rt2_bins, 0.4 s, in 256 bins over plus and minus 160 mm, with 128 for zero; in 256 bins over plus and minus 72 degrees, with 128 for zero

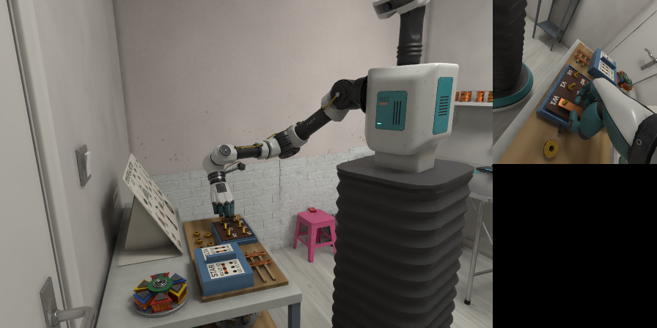R 369 -411 45, -5 3 -100, 35 94 1, 6, tips 17 32 107, 18 61 108, 6 45 63, -10 42 56, -22 42 51. Base. Camera 936 461 493, -58 -78 -23, -80 60 -3

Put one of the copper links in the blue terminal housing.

0 128 128 123 128 127 128 255 128 128 128 128 128 128 128 128 128 128 128 128 128 128 128 128 128 128
